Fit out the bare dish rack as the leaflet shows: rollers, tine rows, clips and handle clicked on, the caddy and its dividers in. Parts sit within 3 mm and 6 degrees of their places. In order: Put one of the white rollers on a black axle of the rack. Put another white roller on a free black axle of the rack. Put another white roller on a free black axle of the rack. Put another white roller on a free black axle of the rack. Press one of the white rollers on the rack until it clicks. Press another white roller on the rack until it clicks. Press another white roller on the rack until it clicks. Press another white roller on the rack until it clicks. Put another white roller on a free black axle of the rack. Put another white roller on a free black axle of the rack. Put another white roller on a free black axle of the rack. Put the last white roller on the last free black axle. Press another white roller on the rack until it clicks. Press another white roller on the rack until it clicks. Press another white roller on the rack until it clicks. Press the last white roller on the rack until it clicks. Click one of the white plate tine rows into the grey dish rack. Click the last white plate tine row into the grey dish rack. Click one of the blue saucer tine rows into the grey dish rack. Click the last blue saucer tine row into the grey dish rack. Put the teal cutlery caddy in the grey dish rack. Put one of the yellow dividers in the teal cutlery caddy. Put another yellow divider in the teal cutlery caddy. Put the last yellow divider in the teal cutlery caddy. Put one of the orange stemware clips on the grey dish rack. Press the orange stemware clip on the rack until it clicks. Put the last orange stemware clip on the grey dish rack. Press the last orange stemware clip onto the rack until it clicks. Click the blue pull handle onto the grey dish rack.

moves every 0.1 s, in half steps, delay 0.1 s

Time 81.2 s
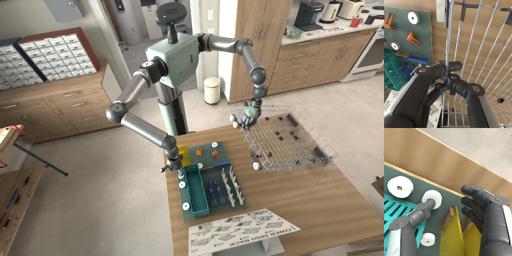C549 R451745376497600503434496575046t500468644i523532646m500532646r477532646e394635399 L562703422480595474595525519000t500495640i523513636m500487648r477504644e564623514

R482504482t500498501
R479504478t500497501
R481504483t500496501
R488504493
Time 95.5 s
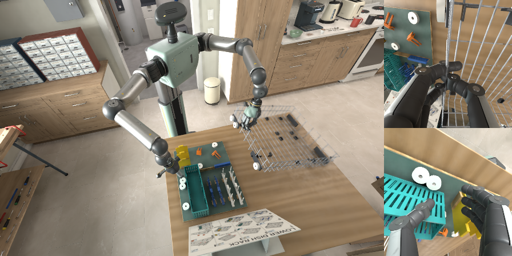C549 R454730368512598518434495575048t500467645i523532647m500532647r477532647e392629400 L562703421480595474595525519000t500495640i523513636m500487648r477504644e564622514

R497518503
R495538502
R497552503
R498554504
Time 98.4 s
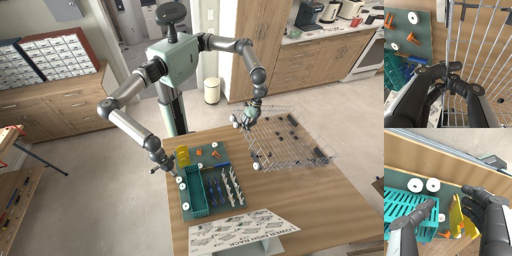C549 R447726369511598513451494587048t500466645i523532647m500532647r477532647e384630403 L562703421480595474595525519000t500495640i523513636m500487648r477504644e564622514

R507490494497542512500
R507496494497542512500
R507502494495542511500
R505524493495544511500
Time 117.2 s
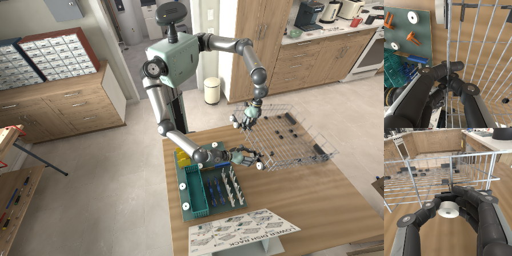C549 R563716381593533518519499402025t500479645i523516646m500521646r477522646e441689419 L562703421480595474595525519000t500488636i523516637m500481652r477510642e564622514

R501496503t500505498m500499500e543506522 Lt500479481i500506496
R501496503t500506498e543504522
Ri500499500r500495499e543500520
Rt500508498m500498500e542496520
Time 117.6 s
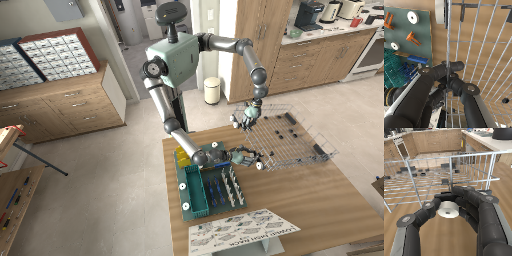C549 R563717381593533518519500402024t500479645i523516646m500521646r477521646e450693427 L562703421480595474595525519000t500487636i523516637m500481652r477510642e564622514

R499496502r500494499e540494519
R499496502e541492517 Li500506495
Rt500507498e541490517
R501496503497502501500t500506498m500500499r500496499e539490516
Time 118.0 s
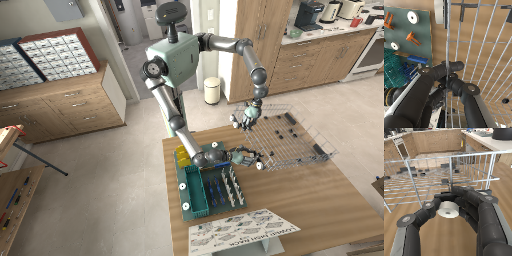C549 R563717381593533518519500402023t500479645i523515646m500520646r477521646e458693432 L562703421480595474595525519000t500487636i523516636m500481652r477510642e564622514

Rt500505499i500501500m500501500e539488516 Lt500479482
R499496502t500504499e536486513
R489494500t500505499e516492502
R476490496
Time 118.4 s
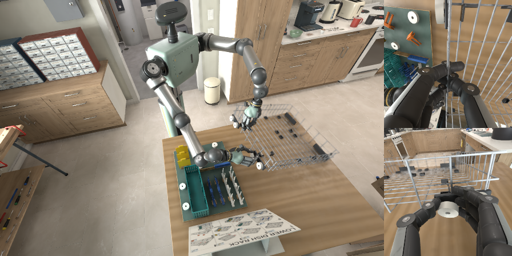C549 R563717382593533518519499402024t500478645i523516646m500520646r477521646e464692436 L562703421480595474595525519000t500487636i523516636m500481652r477510642e564622514

R461486490503504503500 Li500506496
R453484487506510507500
R459488483512520514500t500504499e485518509
R474492480517532522500t500503499r500496499e492520518
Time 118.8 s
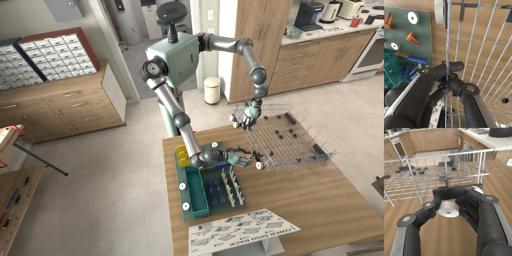C549 R555715378592536513513503401024t500479645i523516646m500521646r477522647e462695437 L562703422480595474595525519000t500487636i523516636m500481652r477510642e564622514

R479494474523540529500e507512525
R479494472525544532500i500501500
R475494477524544532500e524500525 Lt500481482i500507495
R469494485519540527500r500495499e522500525 Lt500481483
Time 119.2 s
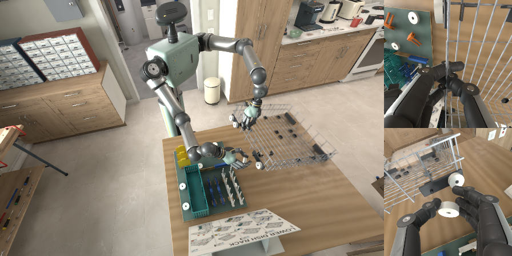C549 R550715371583556495481519404024t500479645i523517646m500521646r477522647e465697443 L562703421480595474595525519000t500487636i523516636m500480652r477510642e564622514

R464494493519538527500 Lr500503498
R456494497523540529500t500504499
R445494503525546532500
R434492512527550535500
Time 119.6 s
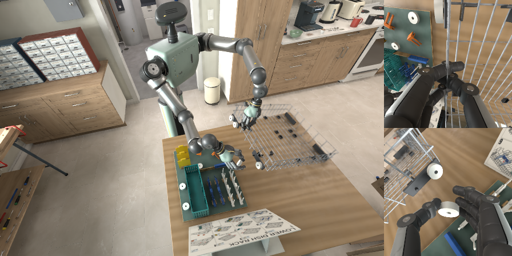C549 R542715369568571484453526416024t500479645i523517646m500521646r477522647e468696447 L562703421480595474595525519000t500487636i523517636m500480652r477510641e564622514

R428492522528550538500
R424494531528550538500
R427508539526548537500
R434528544523544533500e465530505 Li500507494
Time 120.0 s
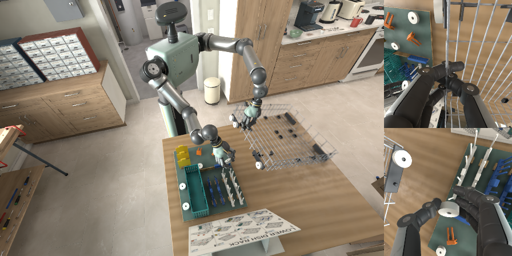C549 R524715373535592481416522450024t500479645i523517646m500521646r477522647e473696454 L562703422480595474595525519000t500486636i523517636m500480652r477511641e564622514

R443548543521538528500e443544502
R449564544520532526500e435544501 Li500507495
R451572545519530523500e439536500 Lt500482484
R455572544517530522500t500503499e440530499
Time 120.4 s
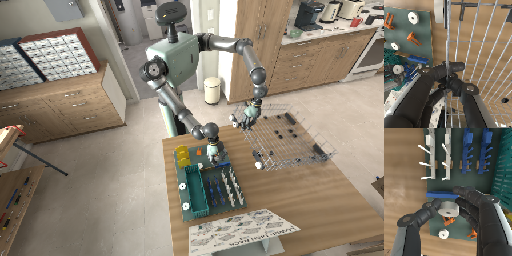C549 R512727382510599489403508478024t500479645i523517646m500521646r477522647e461705456 L562703422480595474595525519000t500486635i523518635m500480652r477511641e564622514

R463558537514524519500e445524492
R475536524508516512500e455516483
R483526519507512509500e453510474
R487522516506508507500e451504467
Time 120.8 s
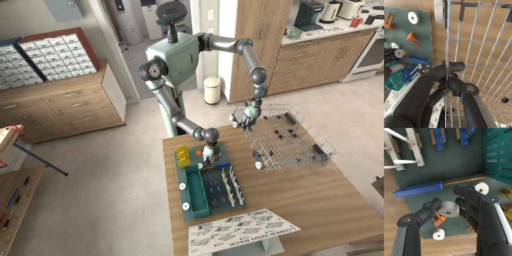C549 R505738389497600498400497495024t500479645i523517646m500521646r477522647e449710454 L562703422480595474595525519000t500486635i523517635m500480652r477511641e564622514

R490512509e471500477
hold
hold
hold
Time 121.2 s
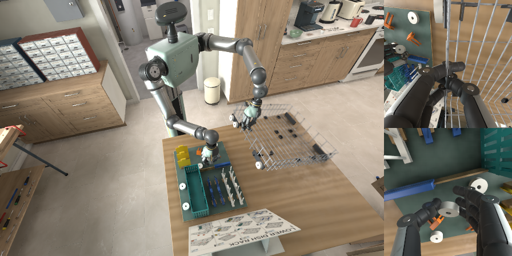C549 R503741390495600500400495497024t500479645i523517646m500521646r477522647e444710451 L562703422480595474595525519000t500486635i523518635m500480652r477511641e564622514

Lt500483485
hold
R501496503
hold
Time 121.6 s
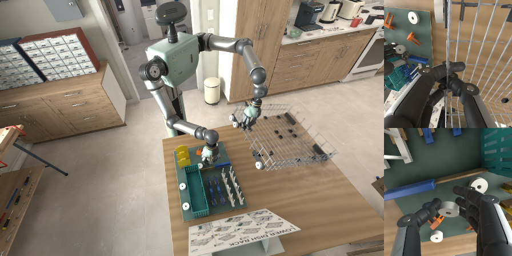C549 R503740390495600500400495497024t500479645i523517646m500521646r477522647e444710451 L562703421480595474595525519000t500486635i523518635m500480652r477511641e564622514

hold
hold
R497516507500502500500 Li500507495r500503498
R493536512500504500500
R494538510
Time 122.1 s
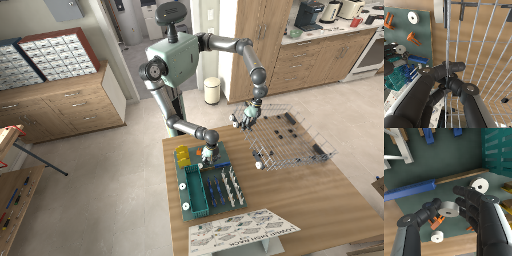C549 R503742391495600500400495498024t500479645i523517646m500521646r477522647e444710451 L562703421480595474595525519000t500486635i523518635m500480652r477511641e564622514

R498528506
R500514504 Lr500502499
R498502504
Lt500483486
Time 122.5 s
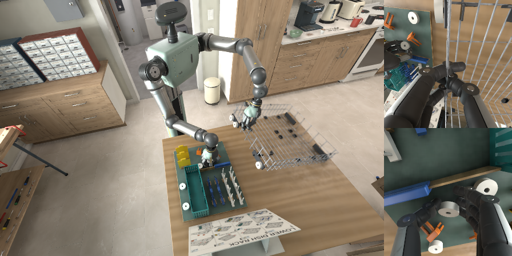C549 R503749392495600500400495499024t500479645i523517646m500521646r477522647e443712453 L562703421480595474595525519000t500486635i523518635m500480652r477512640e564622514

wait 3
R499498502
R499500502
hold
Lt500483485i500507494
Rt500504499i500499500r500494498
Li500506495
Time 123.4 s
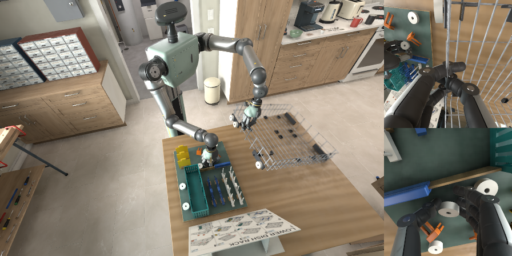C549 R503749392495600500400495499024t500479645i523517646m500521646r477522647e443712453 L562703422480595474595525519000t500486635i523519634m500480652r477512640e564622514

R498498504
Lt500483486
Rt500502499r500497499
Rt500501500r500500501
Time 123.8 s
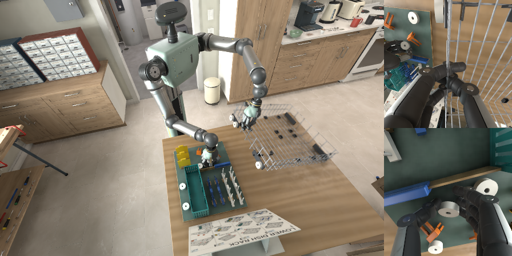C549 R502749392495600500400495499024t500479645i523516646m500521646r477522647e442712453 L562703422480595474595525519000t500486635i523519634m500480652r477512640e564622514

Rt500499500i500501500m500501500r500501500
Ri500502500
Rt500498500m500502500r500500499 Lt500483485r500503498
Ri500502500m500502500r500501500
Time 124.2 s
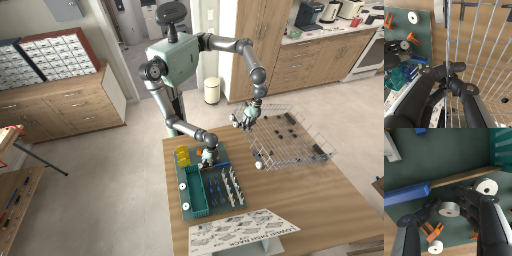C549 R502749392495600500400495499025t500479645i523517646m500522646r477524647e442712453 L562703422480595474595525519000t500486636i523519634m500480652r477512640e564622514

Rt500493500i500506500m500505500r500505500
Rt500487500i500510501m500509500r500509500 Lr500502499
Rt500484500i500512501m500510500r500509500 Li500505496
Rt500485500r500505500
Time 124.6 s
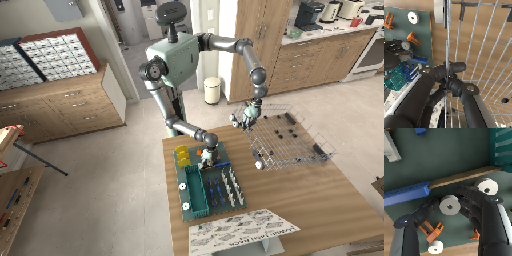C549 R502749392495600500400495499038t500472645i523525646m500528646r477530647e442712453 L562703422480595474595525519000t500486635i523519634m500480652r477512640e564622514

Rt500488499m500502500r500500499 Lt500483486
hold
Rt500496500r500499500
Rt500502500i500501500
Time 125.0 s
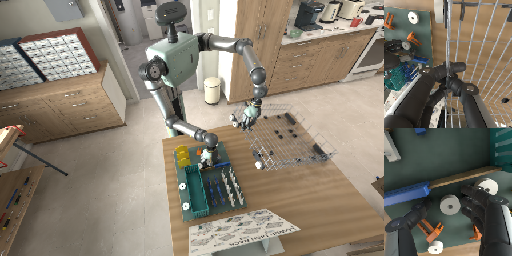C549 R502749392495600500400495499055t500459644i523531647m500532646r477532646e442712454 L562703421480595474595525519000t500486635i523519634m500480652r477512640e564622514

Rt500506501
Rt500507501
Rt500507501 Lt500483485
Rt500506500 Li500505497
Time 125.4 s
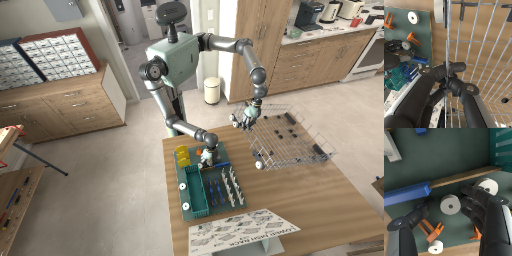C549 R503749392495600500400495499050t500464645i523532647m500532646r477532647e443712453 L562703422480595474595525519000t500486635i523519634m500480652r477512640e564622514

Rt500505500
R494500500t500504500
R492498499 Li500505496
Lt500483486
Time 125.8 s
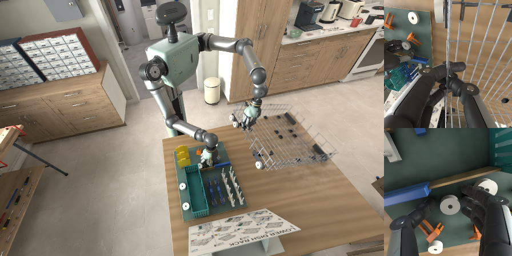C549 R502749391495600500400495499047t500468645i523532647m500532646r477532647e442712453 L562703422480595474595525519000t500486635i523519635m500480652r477512640e564622514

hold
Rt500501500
Rt500500499
Rt500504500i500497500m500498500r500497500
Rt500506500i500494500m500494500r500494500 Lr500503498
Rt500509500i500491500m500491500r500491500
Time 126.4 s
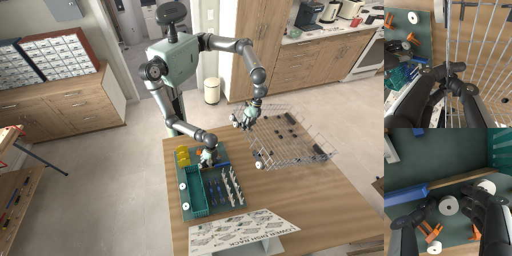C549 R502749391495600500400495499045t500469645i523531647m500532646r477532647e442712453 L562703422480595474595525519000t500486635i523519634m500480652r477512640e564622514

Rt500505500i500494500m500489500r500490500
Rt500505500i500495500m500495500r500495500 Lt500483485
Rt500504500i500495500m500495500r500496500 Lr500502499
Rt500508498i500497499m500498499r500497499
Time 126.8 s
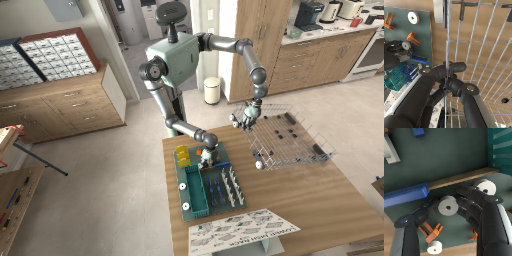C549 R502749391495600500400495499029t500475645i523523647m500522646r477522647e442712453 L562703422480595474595525519000t500486635i523519634m500480652r477512640e564622514

Rt500518493i500492497m500492497r500491497
Rt500525489i500489496m500488496r500487495
Rt500520491i500492497r500488496
R499492502t500517493i500496499m500487496r500486496
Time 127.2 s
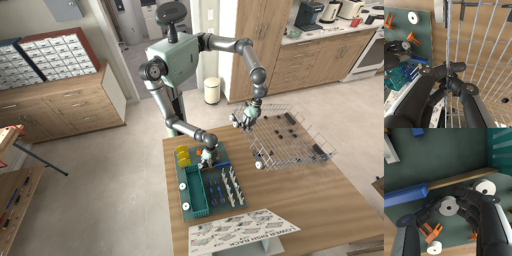C549 R502749391495600500400495499023t500481644i523513643m500522646r477522647e442712453 L562703422480595474595525519000t500486635i523519634m500480652r477512640e564622514

R498478504t500515494r500487496
R498462504t500513495i500501501m500488496
R501452503t500512496i500502501m500488497r500488496e518492492
R502464501498500499500t500511496m500489497e519494497
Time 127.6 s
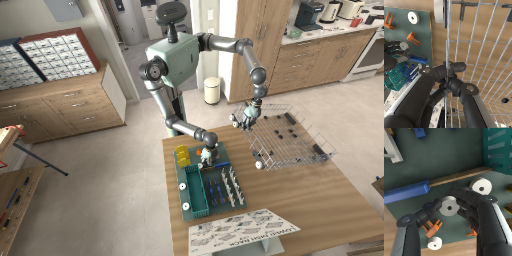C549 R502743391495600500400495499024t500481644i523512643m500522646r477522647e444711452 L562703422480595474595525519000t500485636i523519634m500480652r477512640e564622514

Rt500511497i500502501r500489497 Li500504497
Rt500510497m500490498
Ri500502501m500491498r500490498 Lr500503498
Rt500509497m500492498r500492498
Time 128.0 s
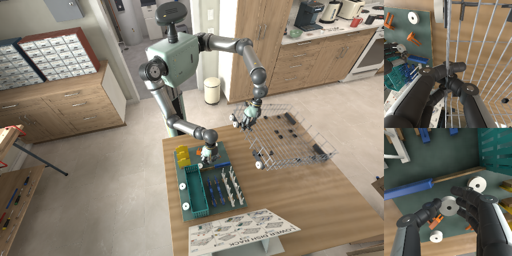C549 R502741391495600499400495499024t500480644i523514644m500522646r477521646e444711453 L562703421480595474595525519000t500486635i523519634m500480652r477512640e564622514

R502490496498496499500t500508498i500502501m500493498
R510468482493488497500t500506498i500502501m500494498r500493498
R517442466486480492500i500502500 Lr500502499
R525422452480472490500t500505498i500502500m500495498r500494498
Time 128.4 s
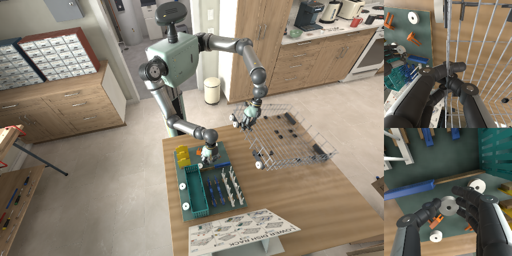C549 R503738389496600497400496495025t500479645i523516645m500521647r477521647e445710451 L562703421480595474595525519000t500486635i523519634m500480652r477513640e564622514

R531412441477468488500i500502500
R535410437473464487500t500507498i500501500
R542428437472458484500t500510497i500499500m500494499r500493498
R552458439471452481500t500512496i500497499m500493498r500492498
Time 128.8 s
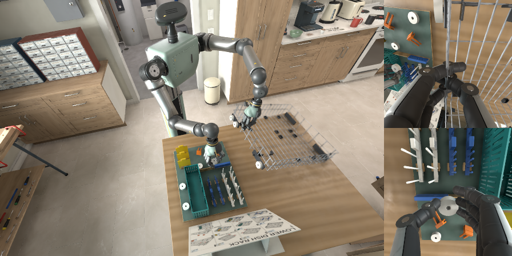C549 R511719374510597479405503467025t500478645i523517645m500521646r477521646e452705444 L562703421480595474595525519000t500485636i523519634m500480652r477512640e564622514

R561482448469446476500 Lt500483484
R568494457468444473500m500492498
R568498472470444472500t500510497 Lt500483485
R569500486474442469500i500500501 Lt500483486
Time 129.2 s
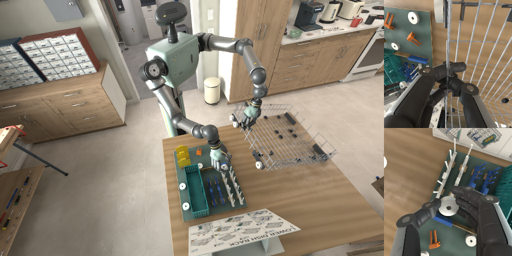C549 R525715362538587468427507432024t500479645i523515644m500521646r477521647e460703449 L562703421480595474595525519000t500486635i523519634m500480652r477512640e564622514

R569500501475444466500t500509497i500501501m500493498e573472539
R562500517476446464500r500492498e572460530
R553502529481448464500t500508498r500493498 Lt500483485r500503498
R542504535484456465500t500507498i500501500m500494498
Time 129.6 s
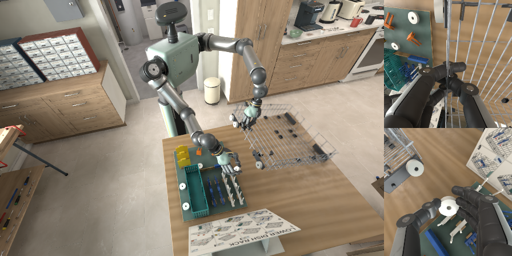C549 R539715362566571475459507409024t500479645i523516645m500521646r477521647e472698456 L562703421480595474595525519000t500486635i523519634m500480652r477512640e564622514

R532502537488460467500e539452479
R522500542490462468500t500506498i500501500r500494498e525454461
R515496541492466468500i500501500m500495499
R509494536496474474500
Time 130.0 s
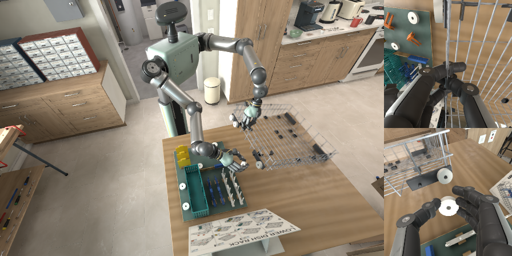C549 R548716371589546496494503400025t500478645i523516645m500521646r477521647e484684452 L562703422480595474595525519000t500485635i523519634m500480652r477513640e564622514

R501492529498480480500t500508498m500494499r500493498e500470454
R494494524497482481500t500509497i500499500e514454462 Lr500502499
R508494527499484482500e518456477
R523498529499486487500m500494498e508484497
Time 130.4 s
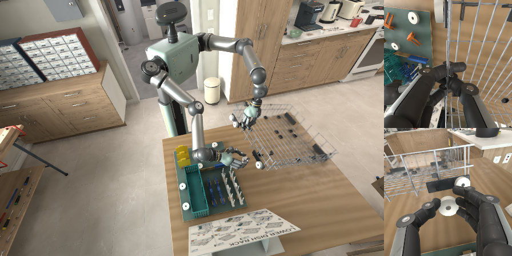C549 R550715377594532507507500400025t500478645i523517645m500521647r477521646e486677445 L562703421480595474595525519000t500486635i523519634m500480652r477513640e564622514

R519502523e500506506
R504498510500498500500t500507498i500501500r500494498e496510505
R496496505500500500500e496508500
Re496508500 Lr500503498
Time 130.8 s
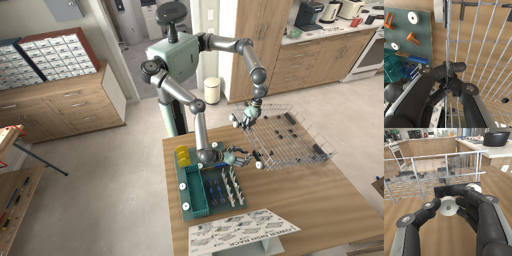C549 R554714380596526513514499401025t500479645i523516645m500521646r477521646e487674445 L562703422480595474595525519000t500485635i523519634m500480652r477513640e564622514

Li500504498
hold
Rt500508498
R493494506i500499500 Li500504497r500502499
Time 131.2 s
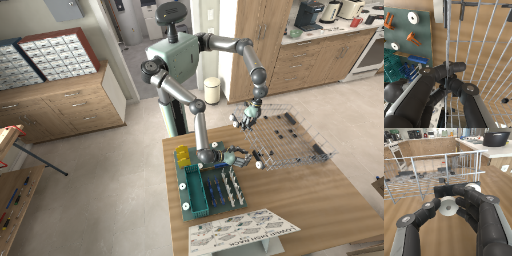C549 R554715380596526513514499401025t500478645i523517645m500521646r477521646e488674445 L562703422480595474595525519000t500486635i523519635m500480652r477513640e564622514

R493494506 Li500505496
Lt500483486
hold
Rt500507498i500501500r500494499
R498494506500498500500t500506498m500495499r500495499
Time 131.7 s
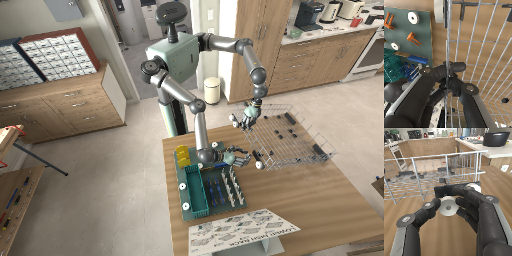C549 R554714381596526513514499401025t500478645i523516645m500521646r477521646e488674445 L562703421480595474595525519000t500486635i523519634m500480652r477513640e564622514

R508492508502492501500e494504493
R518488510502486501500i500501500e490506492
R521492511501488503500t500505498
R519498512
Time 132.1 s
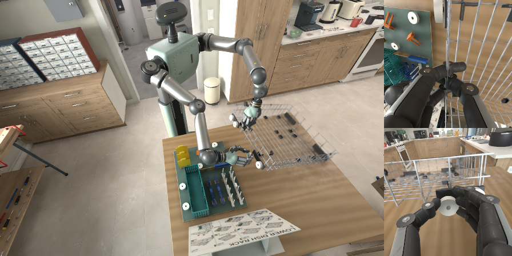C549 R558714382594527521521500402025t500478645i523517645m500521647r477521647e487674444 L562703421480595474595525519000t500485635i523519634m500480652r477513640e564622514

R517500511
R515500511t500508498i500499500r500494498
R513502510t500509497m500494498
R511502509t500510497r500493498
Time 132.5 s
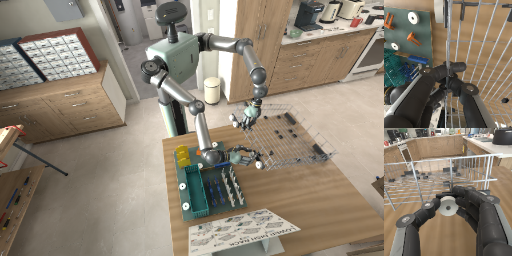C549 R562715383594527521522500402025t500478645i523517645m500521647r477521647e486676445 L562703422480595474595525519000t500486635i523519634m500480652r477513640e564622514

R506500507t500509497i500499500
hold
Rt500508498
hold
Rt500506499m500495499r500495499
R498494504t500502500m500498500r500498500
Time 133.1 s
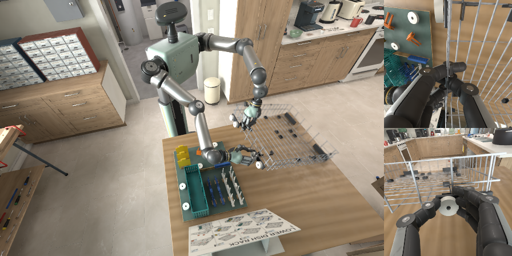C549 R563715383594528521521500402025t500478645i523516645m500521647r477521647e486677446 L562703422480595474595525519000t500485636i523519634m500480652r477513640e564622514

Rt500500499m500501500r500501500 Lt500483485
Rt500500499i500501500 Li500504497
Rt500499500i500502500m500501500r500501500
Rt500499500m500501500r500501500
Rt500497500i500504500m500503500r500503500
Rt500492500i500509501m500507500r500507500
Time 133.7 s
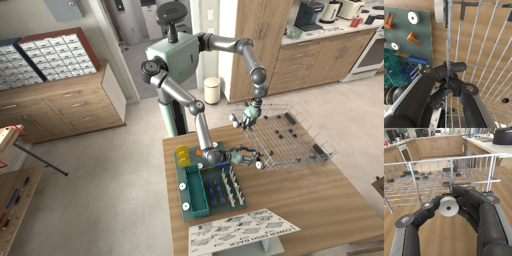C549 R563715383594527521522500402029t500476645i523518645m500523647r477524647e486677446 L562703421480594474595525519000t500486635i523519634m500480652r477513640e564622514

R492496503t500490500i500513501m500510500r500509500 Lt500483485
R477490499m500507500
R457484493r500503500 L496496505501500498500
R443478487i500503500e506466474 L488516504502500494500
